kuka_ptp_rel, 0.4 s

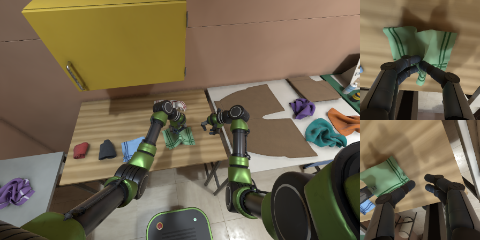R joints 17 7 98 50 -92 105, 548 -247 884, 13 16 -98, -41 -89 -20, 19, tips 0 -18 145, 12 17 146, -12 18 147. L joints -24 27 68 36 -79 113, 586 -73 857, 0 0 -100, 2 -100 0, 0, tips 0 6 142, 12 -7 145, -12 -7 144. Torso joints 658. Base. Head -9 54. Camera 106 -12 1654, 57 -9 -82, -15 -99 0

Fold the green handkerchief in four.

R: GRIP(18.7)
L: PTP_REL {A1 -0.09, A2 -0.15, A3 1.11, A4 -0.13, A5 -0.72, A6 0.65}
